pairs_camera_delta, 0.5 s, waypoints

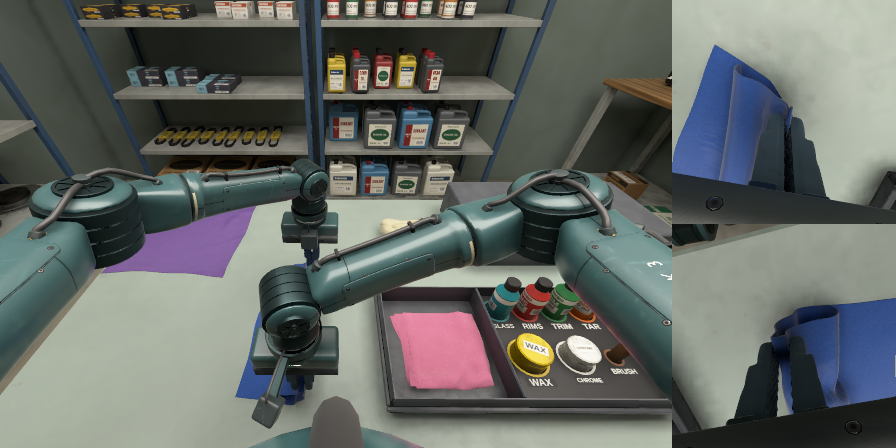R -53 244 450, -1 77 64, -100 0 -1, 11. L -53 80 646, -1 76 65, 100 2 0, 3. Base. Head 0 40. Camera 545, 0 -77 -64

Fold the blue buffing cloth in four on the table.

R: position x=+42 y=+29 z=+24 rotation rx=+0.0 ry=+0.0 rz=+0.0 grip=-4 | L: position x=+42 y=+27 z=+24 rotation rx=+0.2 ry=+0.0 rz=-0.1 grip=+1 | head pan=+0.0 tilt=+0.1
